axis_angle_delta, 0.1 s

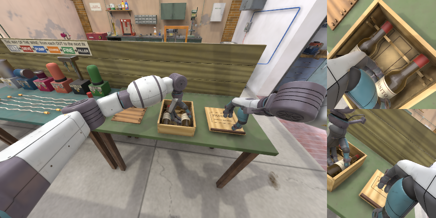R 646 -261 178, 10 1 -99, 99 10 10, 54, tips 21 21 153, 34 95 155, 9 96 154. L 758 -53 57, -19 -67 -72, -2 -73 69, 47, tips 22 -24 153, 34 -92 155, 9 -91 155. Base. Camera 235 12 553, 76 11 -64, 14 -99 0

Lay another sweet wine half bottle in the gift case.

right position: 0.0 0.0 0.0; gripper: 5.4; thumb: 0.0 -0.1 0.0; index: 0.0 0.0 0.0; middle: 0.0 0.0 0.0
left position: 0.0 -0.1 -0.4; rotation: 0.99 0.14 0.00 1.5; gripper: 3.3; thumb: 0.1 -2.5 -0.6; index: -0.1 1.5 -0.3; middle: 0.0 1.3 -0.4
base: 0.0 0.0 0.0
